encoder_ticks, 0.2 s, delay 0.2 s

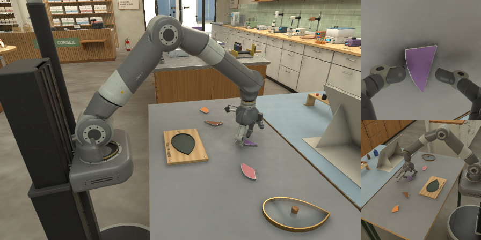R joints 0 36 3 90 -14 58 -52, 677 37 21, 6 5 -100, 79 61 8, 44, tips 0 -35 158, 30 125 157, 0 33 161, -30 125 157. Torso joints 678. Base. Camera 166 -755 570, 23 87 -44, 96 -27 -3
2047,2463,2080,3077,1889,2705,1462,44,0,-35,158,30,125,157,0,33,161,-30,125,157,678,0,0,2048

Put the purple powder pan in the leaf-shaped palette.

2046,2470,2080,3089,1896,2675,1472,44,0,-35,158,30,125,156,0,33,161,-30,125,156,678,0,0,2048
